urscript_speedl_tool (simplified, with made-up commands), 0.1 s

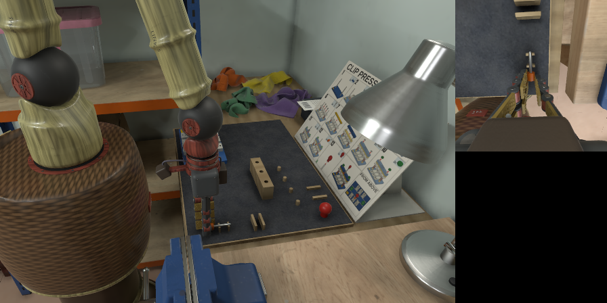R -49 557 540, 0 100 0, 19 0 -98, 14. Camera 551, 0 55 84, 100 0 0

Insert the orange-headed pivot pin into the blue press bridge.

speedl(in_tool([0.000, -0.004, -0.058, 0.00, 0.00, 0.00]), a=5)
rq_move(240)
